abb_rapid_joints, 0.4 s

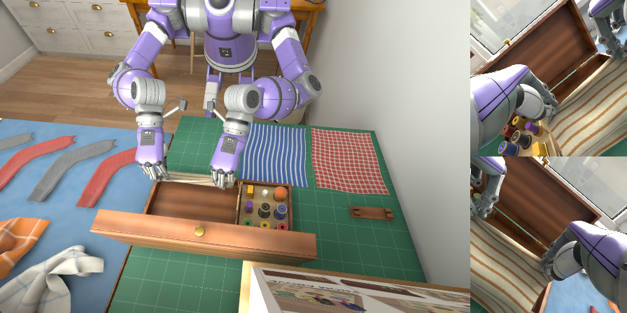R joints 99 25 -49 89 31 -76 38, 695 -82 867, 22 3 -98, 97 14 22, 0, tips 15 39 124, 23 45 124, 4 47 125, -10 43 56. L joints 100 25 -50 89 33 -75 37, 695 78 866, 21 -4 -98, -96 17 -21, 0, tips 16 -41 125, 25 -51 126, 5 -51 125, -10 -43 56. Torso joints 272. Base. Camera 978 147 1379, -58 -7 -81, -11 99 0
T_ROB_R: MoveAbsJ [98.6,24.6,-49.3,89.5,31.0,-76.3,38.0], vmax, fine, tool0;
T_ROB_R: g_MoveTo 0.0;
T_ROB_R: Set_thumb [14.8,39.2,123.6];
T_ROB_R: Set_index [22.8,45.3,123.8];
T_ROB_R: Set_middle [4.4,47.1,125.2];
T_ROB_R: Set_ring [-10.0,42.9,56.0];
T_ROB_L: MoveAbsJ [99.5,24.9,-50.5,88.8,33.2,-74.9,36.6], vmax, fine, tool0;
T_ROB_L: g_MoveTo 0.0;
T_ROB_L: Set_thumb [15.7,-41.2,124.8];
T_ROB_L: Set_index [24.9,-51.2,125.6];
T_ROB_L: Set_middle [5.5,-50.7,125.3];
T_ROB_L: Set_ring [-9.9,-42.9,55.6];
Set_torso [272.1];
Set_base [0.0,0.0,0.0];

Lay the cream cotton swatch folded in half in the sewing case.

T_ROB_R: MoveAbsJ [98.4,21.5,-50.1,80.0,28.5,-68.1,35.2], vmax, fine, tool0;
T_ROB_R: g_MoveTo 0.2;
T_ROB_R: Set_thumb [17.2,53.4,117.7];
T_ROB_R: Set_index [20.7,39.1,121.0];
T_ROB_R: Set_middle [4.9,39.1,120.8];
T_ROB_R: Set_ring [-10.0,42.5,56.1];
T_ROB_L: MoveAbsJ [99.0,22.0,-51.1,79.4,30.9,-66.7,33.6], vmax, fine, tool0;
T_ROB_L: Set_thumb [16.9,-60.8,116.7];
T_ROB_L: Set_index [21.8,-42.2,121.9];
T_ROB_L: Set_middle [5.2,-42.6,121.2];
T_ROB_L: Set_ring [-9.9,-42.5,55.6];
Set_base [-0.1,-0.1,0.0];
